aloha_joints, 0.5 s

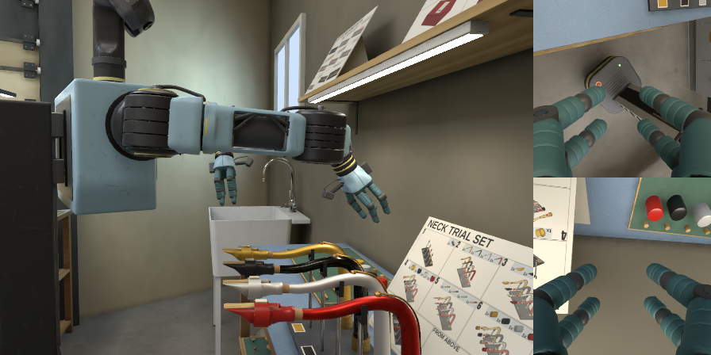R joints 86 25 -87 75 53 -77 -18, 672 -147 266, 56 -18 -81, 30 95 0, 45, tips 19 -31 131, 19 30 131, -19 30 131, -19 -31 131. L joints 65 64 -58 102 -71 93 -88, 434 223 277, -17 -46 -87, -54 -70 48, 30, tips 19 23 131, 19 -23 131, -19 -23 131, -19 24 131. Torso joints 826. Base. Camera -126 -868 427, 54 84 -7, 84 -54 1
[1.128, 1.109, -1.012, 1.780, -1.232, 1.617, -1.531, 0.27, 0.019, 0.023, 0.131, 0.019, -0.023, 0.131, -0.019, -0.023, 0.131, -0.019, 0.024, 0.131, 1.503, 0.429, -1.524, 1.306, 0.919, -1.349, -0.322, 0.40, 0.019, -0.031, 0.131, 0.019, 0.030, 0.131, -0.019, 0.030, 0.131, -0.019, -0.031, 0.131, 0.826, 0.000, 0.000, 0.000]

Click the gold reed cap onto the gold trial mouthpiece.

[1.128, 1.109, -1.012, 1.784, -1.232, 1.617, -1.527, 0.27, 0.019, 0.023, 0.131, 0.019, -0.023, 0.131, -0.019, -0.023, 0.131, -0.019, 0.024, 0.131, 1.503, 0.432, -1.524, 1.310, 0.919, -1.349, -0.321, 0.40, 0.019, -0.031, 0.131, 0.019, 0.030, 0.131, -0.019, 0.030, 0.131, -0.019, -0.031, 0.131, 0.826, 0.070, 0.139, -0.063]
